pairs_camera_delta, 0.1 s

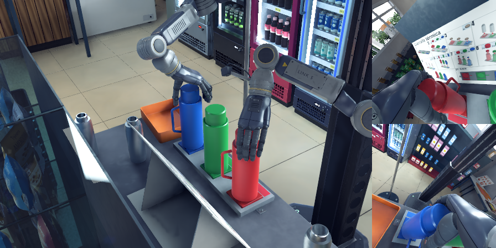R 16 -82 1269, 6 83 55, 95 -21 22, 86, tips 15 -4 124, 21 97 125, 3 98 125, -13 98 121, -27 98 106. L 167 56 1049, 6 83 55, 38 -53 76, 86, tips 15 4 124, 21 -97 125, 4 -97 125, -13 -97 122, -28 -98 106. Base. Camera 844, -6 -83 -55

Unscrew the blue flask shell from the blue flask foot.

R: position x=+0 y=-3 z=-1 rotation rx=+0.0 ry=+3.1 rz=+2.5 thumb thumb_x=+0 thumb_y=-1 thumb_z=+0 index index_x=+0 index_y=+0 index_z=+0 middle middle_x=+0 middle_y=+1 middle_z=+0 ring ring_x=+0 ring_y=+0 ring_z=+0 little little_x=+0 little_y=+1 little_z=-1 | L: position x=-1 y=-2 z=-1 rotation rx=+0.2 ry=+2.9 rz=+1.9 grip=+1 thumb thumb_x=+0 thumb_y=+0 thumb_z=+0 index index_x=+0 index_y=-1 index_z=+0 middle middle_x=+0 middle_y=+0 middle_z=+0 ring ring_x=+0 ring_y=+0 ring_z=+0 little little_x=+0 little_y=+0 little_z=+0 | base forward=+0 left=+0 turn_left=+0.0
